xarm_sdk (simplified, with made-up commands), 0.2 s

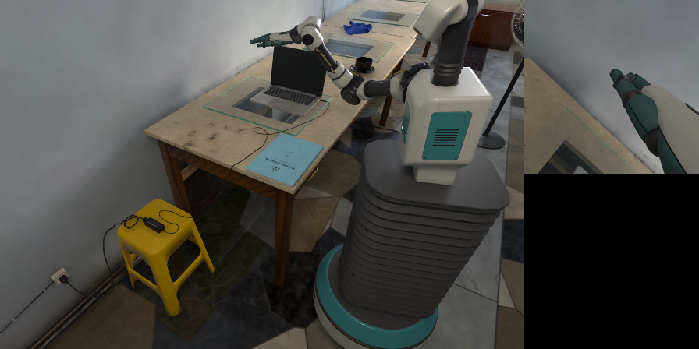R 609 -478 1081, 41 -10 -91, 90 -10 42, 29, tips 56 104 75, 27 144 97, 4 152 104, -17 142 101, -40 122 86. Base. Camera 337 887 1579, 17 -74 -65, -98 -21 -2
arm.set_servo_cartesian([608.7, -478.2, 1081.5, 155.1, 2.6, 82.3])
arm.set_gripper_position(257)
arm.move_thumb(56.0, 103.6, 74.8)
arm.move_index(26.9, 143.6, 96.8)
arm.move_middle(4.5, 151.7, 104.4)
arm.move_ring(-17.1, 142.1, 101.1)
arm.move_little(-40.2, 122.3, 85.6)
base.move(0.0, 0.0, 0.0)

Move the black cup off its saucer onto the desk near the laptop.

arm.set_servo_cartesian([609.1, -477.0, 1082.1, 155.1, 2.5, 82.2])
arm.set_gripper_position(258)
arm.move_thumb(55.9, 103.6, 74.9)
arm.move_index(26.7, 142.8, 97.6)
arm.move_middle(4.5, 154.7, 100.3)
arm.move_ring(-17.5, 145.4, 96.5)
arm.move_little(-41.0, 121.8, 86.0)
base.move(-0.9, -5.1, -0.3)
